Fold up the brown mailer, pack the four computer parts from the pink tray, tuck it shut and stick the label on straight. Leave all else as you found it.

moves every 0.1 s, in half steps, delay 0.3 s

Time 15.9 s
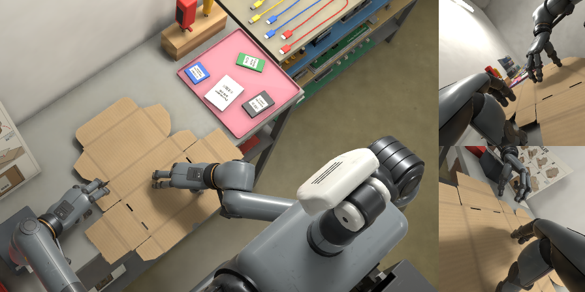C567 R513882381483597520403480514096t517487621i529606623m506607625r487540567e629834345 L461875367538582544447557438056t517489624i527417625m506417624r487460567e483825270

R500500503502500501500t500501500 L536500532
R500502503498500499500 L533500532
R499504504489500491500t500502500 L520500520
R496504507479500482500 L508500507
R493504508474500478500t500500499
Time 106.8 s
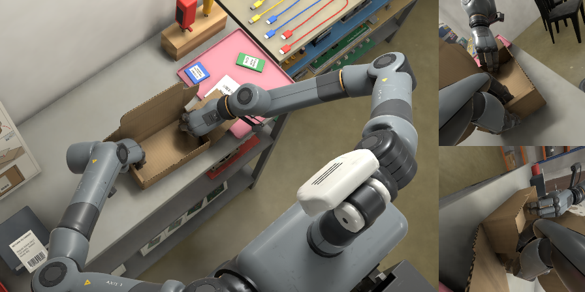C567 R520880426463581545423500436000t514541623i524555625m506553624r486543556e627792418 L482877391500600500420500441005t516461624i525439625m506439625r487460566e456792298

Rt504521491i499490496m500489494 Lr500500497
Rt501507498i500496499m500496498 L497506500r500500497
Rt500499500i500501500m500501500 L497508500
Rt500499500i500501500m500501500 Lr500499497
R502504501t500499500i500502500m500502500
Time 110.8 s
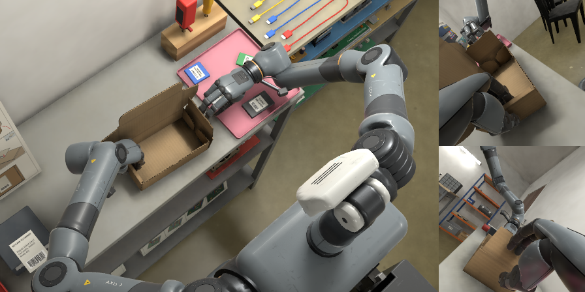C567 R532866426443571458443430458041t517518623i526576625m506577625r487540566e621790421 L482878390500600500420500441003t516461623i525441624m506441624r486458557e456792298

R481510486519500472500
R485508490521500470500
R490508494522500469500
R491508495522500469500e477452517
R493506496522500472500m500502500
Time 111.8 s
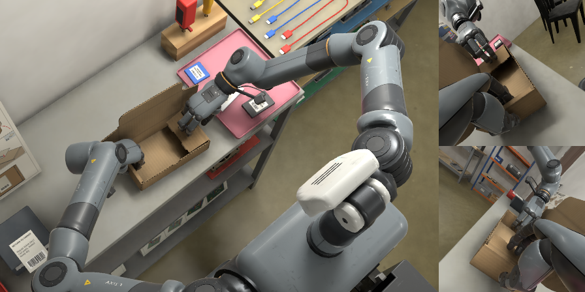C567 R523872419481597487421477443041t517518623i526576625m506576624r487540566e613774427 L482878390500600500420500441004t516461623i525441624m506441624r486458557e456792298

Rm500499501
hold
Rm500498500
hold
hold
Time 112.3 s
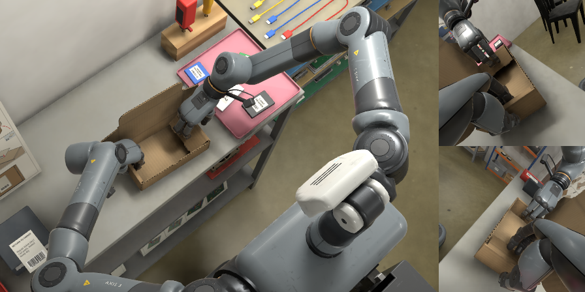C567 R522873419500600501419500441042t517518623i526576625m506577625r487540566e603765428 L482878390500600500420500441004t516461623i525441624m506441625r486458557e456792298

R497504500t500502501i500497500
R496508499t500504501i499494500m500499500
R498510499t500504500
R503512503t500505500i500500499
R505510504t500505500i500501500
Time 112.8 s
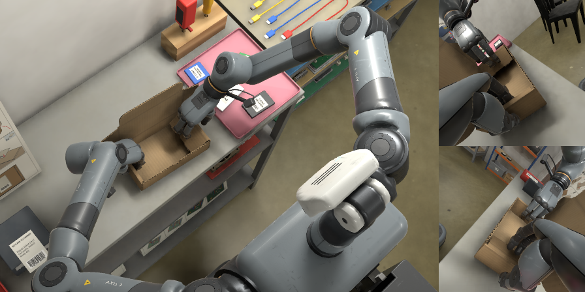C567 R522873419500600500419500441041t517519623i526575625m506576625r487540566e603765428 L482877391500600500420500441004t516461623i525441624m506441625r486458557e456792298

R506510505t500504500
R506510505t500505500
R505512504t500505500
R505510504499500502500
R505508504497500503500t500504500i500499500
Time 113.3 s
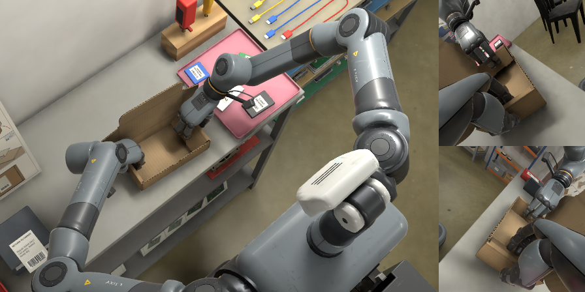C567 R523875419500600500419500441033t517525624i526574625m506576625r487540566e603767428 L482877391500600500420500441004t516461623i525441624m506441625r486458557e456792298

R506506505496500505500t500505500
R506506505496500505500
R505506507496500505500t500504500
R503504505496500505500t500505500
R505502504496500505500
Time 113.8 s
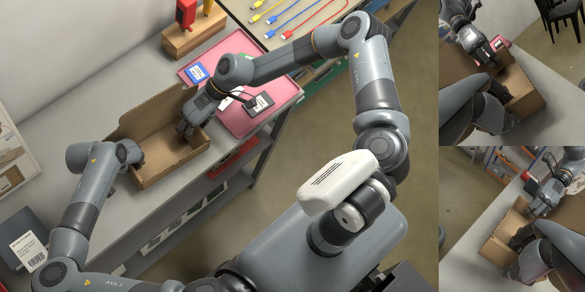C567 R523877420498600499419498442028t517531624i526575625m506576625r487540566e605769428 L482878391500600500420500441004t516461623i525441624m506441625r486458557e456792298

R503502503498500506500t500505500
Rt500505500
Rt500504498i500496499m500496499
Rt502514494i499490498m500491497r500500498
Rt503524488i499484496m500486495r500500497
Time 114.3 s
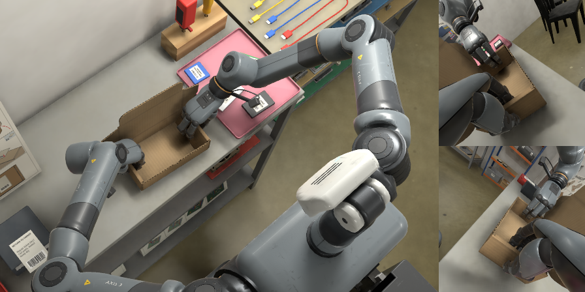C567 R524877421493600495419492442021t517538624i526576625m506577625r487540566e608772427 L482878391500600500420500441004t516461623i525441624m506441625r486458557e456792298

Rt504526487i499484497m500486496
Ri499485497r500500497 Lt507471486
R498498499m500489497r500500497
R497496497
R497498497r500500497
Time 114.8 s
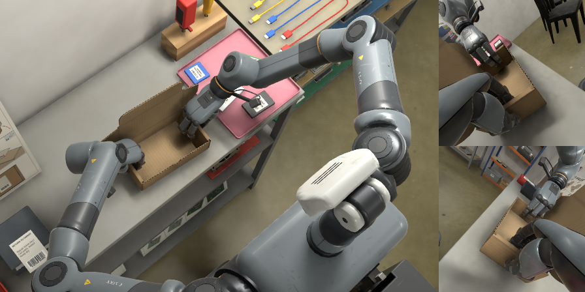C567 R525878421493600495419491442014t517542623i526573624m506573624r487541564e608772427 L482878391500600500420500441004t516461623i525441624m506441625r486458557e456792298

hold
hold
Rr500501498
R497500497
R498500499
Rr500501498
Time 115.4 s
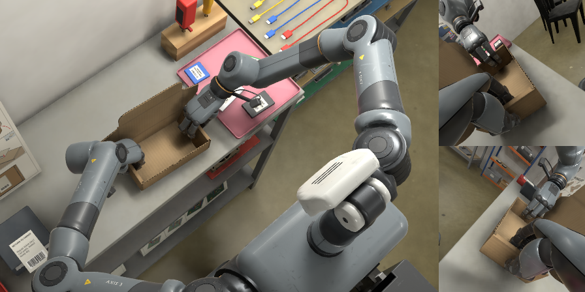C567 R525877421493600495419491442014t517542623i526572625m506572624r487541558e609772427 L482878391500600500419500441004t517461623i525441624m506441625r486458557e456792298

hold
hold
hold
hold
hold
R498498499
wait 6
R498502499
hold
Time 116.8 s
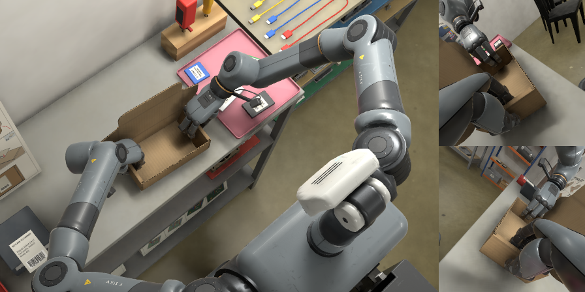C567 R525877421493600495419491442014t517542623i526572625m506572624r486542556e609772427 L482878391500600500419500441004t517461623i525441624m506441625r486458557e456792298

hold
hold
hold
hold
R498498499
Lt505471486
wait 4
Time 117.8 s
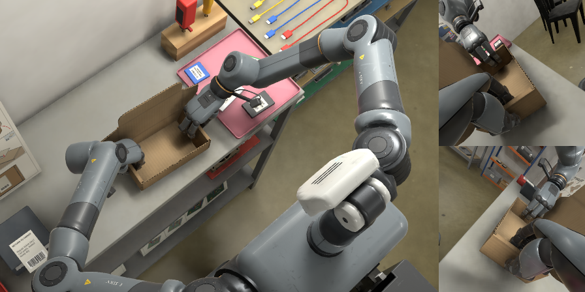C567 R525877421493600495419491442014t517542623i526572625m506572624r486542556e609772427 L482878391500600500419500441004t516461623i525441624m506441625r486458557e456792298

hold
R498502499
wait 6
R498498499
hold
hold
hold
hold
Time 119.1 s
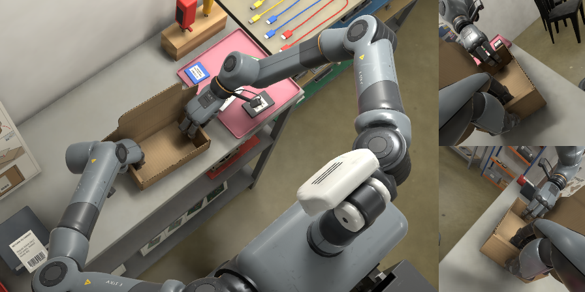C567 R525877420493600495419491442014t517542623i526572625m506572624r486542556e609772427 L482878391500600500420500441004t516461623i525441624m506441625r486458557e456792298

hold
hold
R497502500
hold
R498500499
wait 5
Rt505524488i499486496r500501500
hold
hold
hold
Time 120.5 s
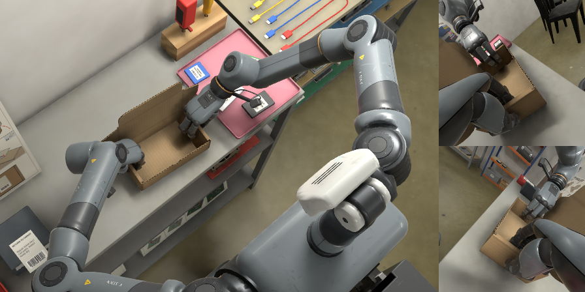C567 R525877421493600495419491442014t517542623i526572625m506572624r486542556e609772427 L482878391500600500420500441004t516461623i525441624m506441625r486458557e456792298

hold
hold
R500498500496498505500
R502498501492500509500
R502498501489500512500
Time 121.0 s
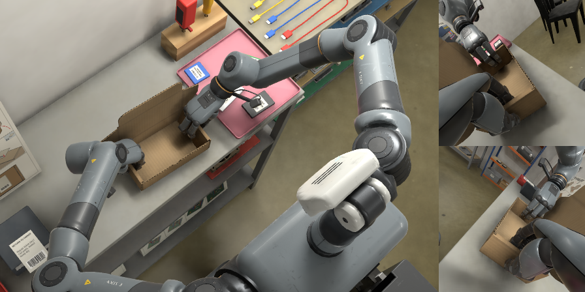C567 R525877420493600495419491442013t517542623i526571624m506572624r486543556e609772427 L482878391500600500420500441004t516461623i525441624m506441625r486458557e456792298

R502498501491500513500
R502498501491500513500
R502498501489500512500
R503498503489500512500t504522490 Li499513495m500512494
R503498503492500512500
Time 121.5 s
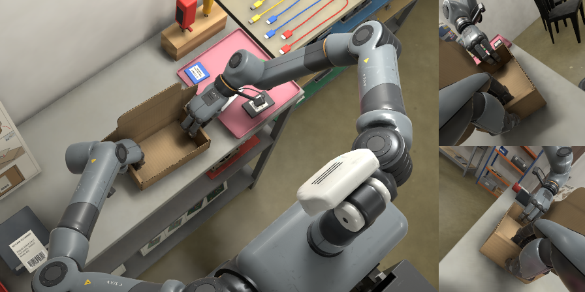C567 R525876421484598489421480443011t517543622i526571624m506571624r486543556e613776426 L482878390500600500420500441004t516461623i525441624m506441625r486458557e456792298

R502500501495500509500
hold
hold
Rt504518491i499488497
hold
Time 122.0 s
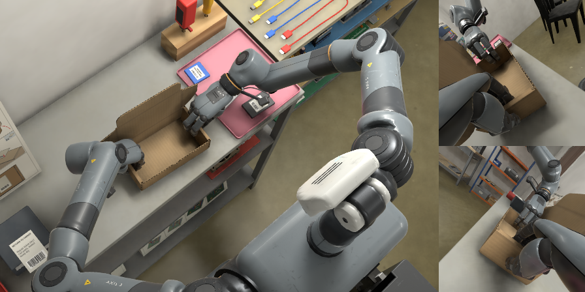C567 R526876421475595483423469444008t517545621i526570624m506570624r486543556e616780425 L482878390500600500420500441004t516461623i525441624m506441624r486458557e456792298

Rt504520491i499487497m500491497
hold
hold
Rt504520490m500492497
Ri499488496
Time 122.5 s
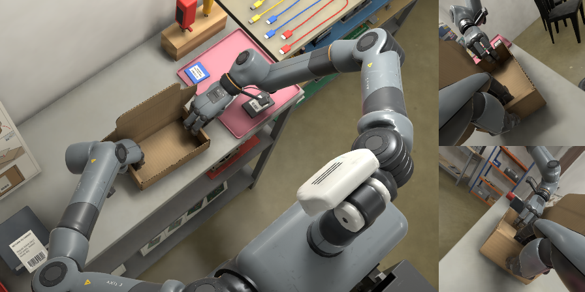C567 R526876421475595483423469444004t517546621i525567624m506567623r486543556e616781425 L482878390500600500420500441004t516461623i525441624m506441624r486458557e456792298

R496502499502498494500t503515493i500491497m500494498
R491506495510496482500t502511496i500493498m500496499
R488508492517496475500t502508497i500494498m500498499
R488512489520494475500t502506498i500496499m500499500 Lt507471485m500512495
R489516491517496478500t502506498i500498499m500501500
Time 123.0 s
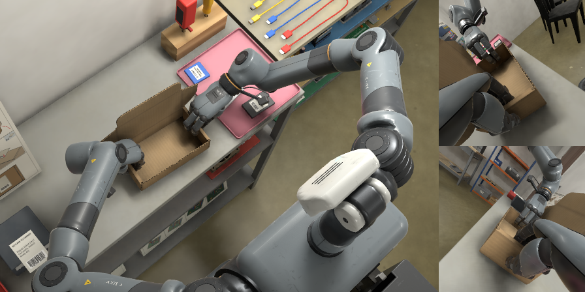C567 R526877421478596484422473443004t517546621i525567624m506568623r486543556e615780425 L482878390500600500420500441004t516461623i525441624m506441624r486458557e456792298

R491524492514498481500t501506498i500499500m500501500
R492528493510498485500t500506498
R495526496t500510497i500501501
R500522497500500494500t500510496m500501500
hold
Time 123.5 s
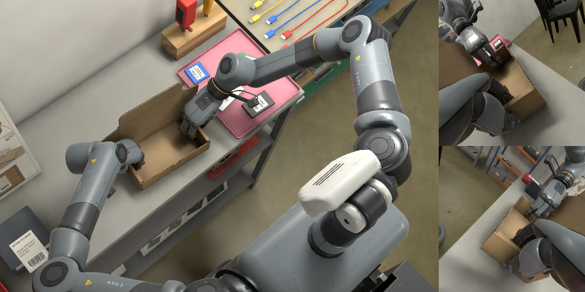C567 R524878421495600498421495439008t518541623i525565623m506567623r486543555e606772427 L482878390500600500420500441004t516461623i525441624m506441624r486458557e456792298

Rt501511496
Rt501510497
R501522498t500509497r500499502
Rt500501499i500499500m500498501r500499503
Rt500493500i500498501m500496502r500498508
Rt500491500m500496501r500498511
Rt500492500r500498512
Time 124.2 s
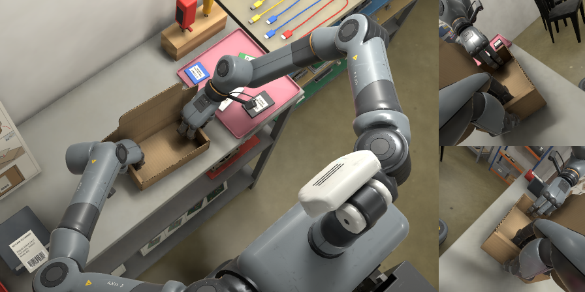C567 R524879420498600502421499438011t517539624i525566624m506568623r486543554e603771428 L482878390500600500420500441004t516461623i525441624m506441624r486458557e456792298

Rt499494500r500499511
R509522502t500498500r500500510
R507522501497500495500r500501510
Rt500501500
Rt500501500r500502510
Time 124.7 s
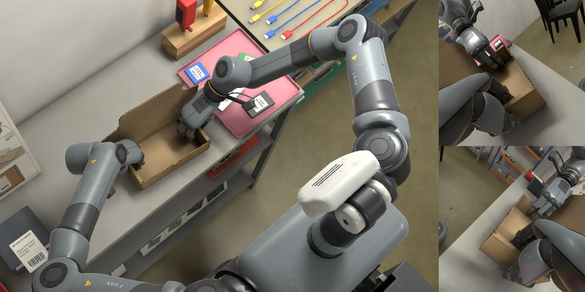C567 R523879420497600502421499438019t517528624i525564625m506564624r487539561e603771428 L482878390500600500420500440004t516461623i525441624m506441624r486458557e456792298

Rr500503511
R507522501t500506500i499494500m500495500r500502506 L503504503
R507516501495502493500r500501504 L503502503
R507508501495504493500t500505500i499494500m500495500r500501503 L502500504
R509502502497504495500t500505500i500498500m500495500
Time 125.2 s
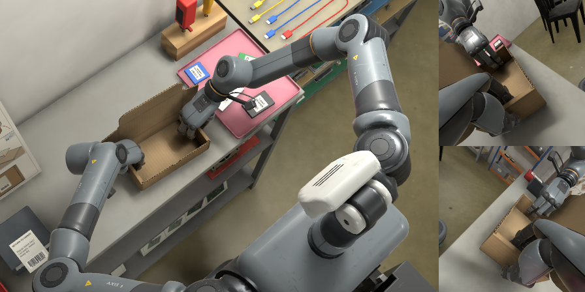C567 R523879420497600502421499439018t517529624i525564625m506564624r487539564e604771428 L482878390500600500420500441004t517461623i525441624m506441624r486458557e456792298

R498500496t500505500i500499499m500499500r500500502 L495500490500498500500
R480500483500496497500t500505500m500500499 L484500470500492500500
R465502470500490497500t500506498i499494498m500496498 L473500452500488500500e484482454
R458502466500488497500t502516494i499488497m500490496r500500498 L468500448500488500500
R467502474500490500500t503526488i499483494m500485493r500500497 L475500459500490500500
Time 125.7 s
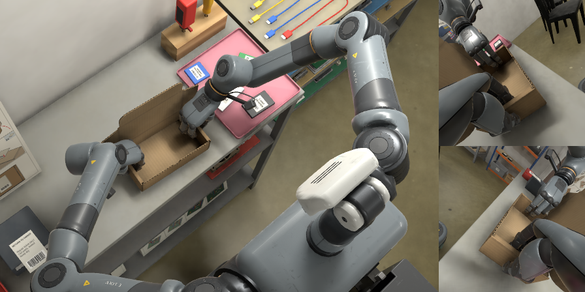C567 R523878419499600500420499440007t517536624i525560625m506560625r487540566e604770428 L481877389500600500420500440004t517461623i525441624m506440625r486458557e456792297

R485502490500496500500t504528486i499483493m500485492r500500497 L487502481
Rt504528487i499483493m500485493r500500497
Rr500500497
Rr500500497
Rt502515495i499491497m500492497r500500499 Lt503485495i499507498m500507498
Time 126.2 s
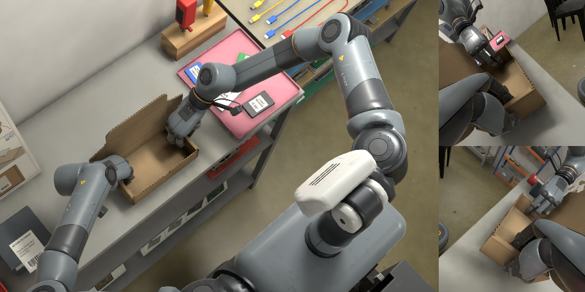C567 R515878413500600500425500434003t516538623i524558625m506558624r487540563e595771427 L476878380500600501425501434004t517461623i525441624m506440625r486458557e453788287

Rt500501500i500501500m500500499r500500502 Lt500499500i500501500m500501500
R502500501t500499500m500501500 Lt500501500i500499500m500499500
Rt500499500i500502500m500502500 Lt500501500i500499500m500499500
Rt500498500i500501500m500502500 Lt500502499i500498499m500498499
Rt500497499i500502499m500502499 Lt500502499i500498499m500498499
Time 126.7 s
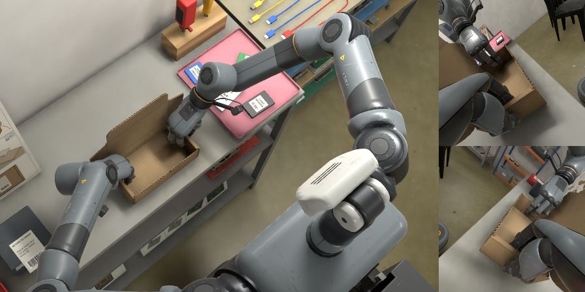C567 R515878413500600500425500434006t516537624i525559625m506559625r487540562e595770427 L476877380500600500425500434006t516462623i525440625m506439625r486458557e453788287

Rt500491499i501507499m500508499r500500502 Lt500511500i501491500m500492499r500501504
Rt500489500i501511499m500511500r500500503 Lt500512501i501489501m500489500r500502506
Ri501508500m500508500r500500502 Li501492500m500493500r500503505
Rm500502500r500500503 Lt500505500i500499500m500499500r500501506
Ri500500501m500499500r500500503 L500500500m500502500r500500506
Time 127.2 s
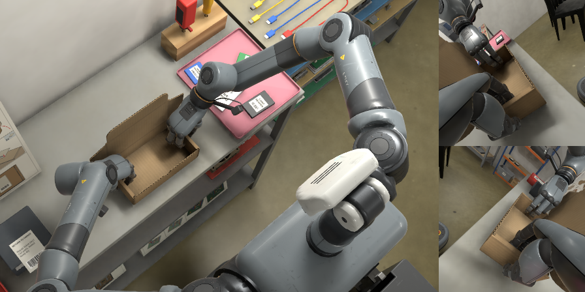C567 R516878413500600500424500434017t516531623i525565624m506565624r487540563e595770427 L476878380500600500425500434019t516469623i525433624m506433624r487458559e453788287

Ri500499500 Lr500499506
Rt501499500 Lr500499505
Rr500501502
hold
hold
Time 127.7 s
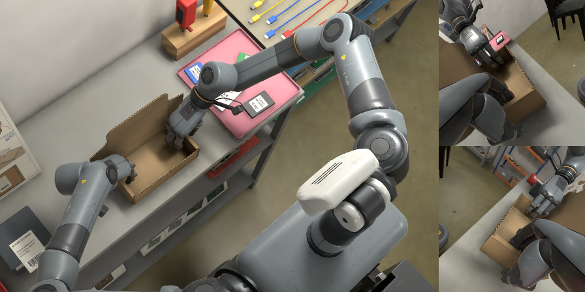C567 R516878413500600500424500435029t516524624i526570625m506570624r487540567e595770427 L476877380500600500425500434029t516476623i526430625m506430624r487460567e453788287

R500482500 L500480500
R502444501 L500438500498502499500r500500501
R509416505500502500500r500500499 L498412499500496500500r500500499
R523410504500504500500 L499416492500484500500r500500498
R536414508498506499500 L499426486500474500500r500500498e489450464
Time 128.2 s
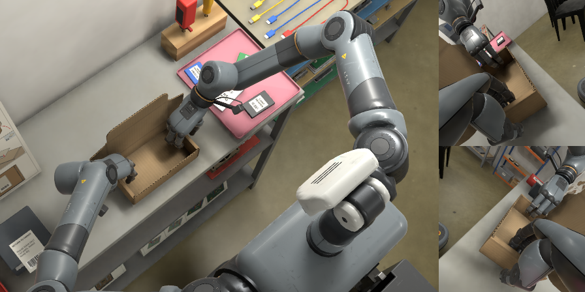C567 R516875413500600500424500435030t517523624i526570624m506570624r487541568e596769428 L476874380500600500425500434029t516476623i526430625m506430624r487459569e453787286

R546420514498510499500 L499436486500468500500e493454459
R553432525498514499500 L496442486498464499500e497460458
R559450536498516499500 L496444486500464497500e500462455
R567472548500520500500 L496444486501464498500
R569490558500524500500e578502481 L498444485500464500500
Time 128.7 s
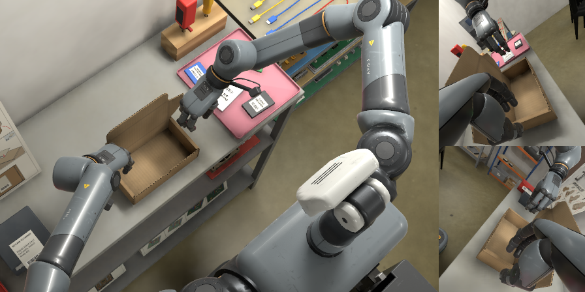C567 R524852416500600500420500440030t517523624i526570624m506570624r487541567e607751428 L475853377499600500440500420029t516476623i526430625m506430624r487459567e450775277

R553500549498520499500e557518486 L496444486500464500500
R526504525e527510494 L494446489500462500500
L490452496500462497500
L485464502501464493500
L484474510502466489500
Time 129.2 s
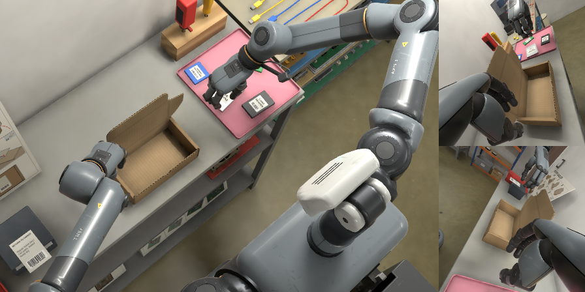C567 R540847428500600500411500455030t517523624i526570624m506570624r487541567e626747423 L474838373500600500471500404029t516476623i526430625m506430624r487459567e450766266

L485480514503466487500
L486482519503466487500
L483482522503466487500
L483484522503466487500
L482486521506466487500
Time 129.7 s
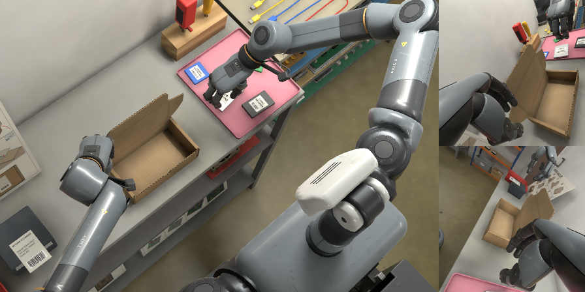C567 R539847428500600500411500455030t517523624i526570624m506570624r487541567e627747423 L470829375508600503504503400029t516476623i526430625m506430624r487459567e452764262

L480484523506466487500
L482484521503466487500
L486484522503466487500
L483486522503466487500
L482484524503466487500
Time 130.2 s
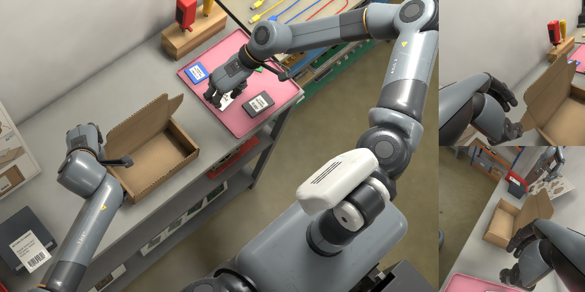C567 R539847428500600500411500454030t517523624i526570624m506570624r487541567e627747423 L466825382518598511536504407029t516476623i526430625m506430624r487459567e451767263

L483484522505466488500e497508516
L485488517505474491500
hold
L500498500
L501498498500500500500
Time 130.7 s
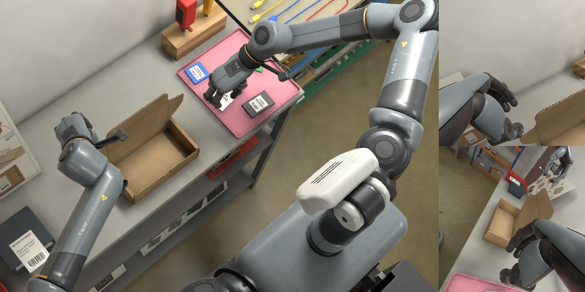C567 R539847428500600500411500454030t517523624i526570624m506570624r487541567e627747423 L461820388525594521563501423029t516476623i526430625m506430624r487459567e450771267

hold
L500500500
hold
hold
R502500501 L501500498
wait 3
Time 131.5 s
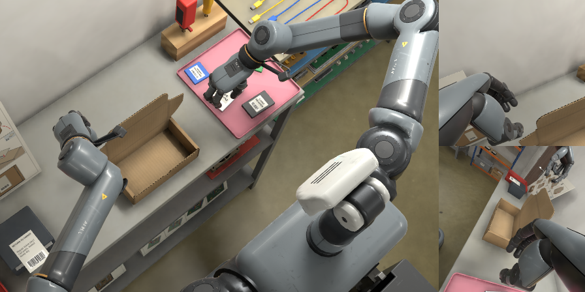C567 R540847428500600500411500455030t517523624i526570624m506570624r487541567e627747423 L461820389526594522565500424029t516476623i526430625m506430624r487459567e450771268

Rt500499500i500502501
Rt500492501i501511502m500492496
Rt499479501i502522502m500481479
Rt500473500i503529499m500475461
Rt500474498m500483459
Rt500481497i501514497m500495476
Rm500498491
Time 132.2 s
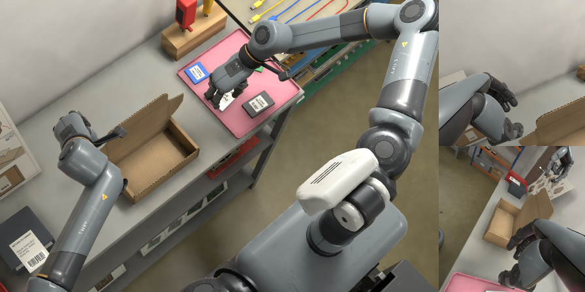C567 R540847429500600500411500455039t517516625i527581627m506561618r487541567e627747423 L461820388526594522565500424029t516476623i526430625m506430624r487459567e450771268

Rt500496499m500500495
hold
R500504500 L500504500
R500518500e500518500 L500516500e500518500
R500534500e501534498 L500534500e500536500
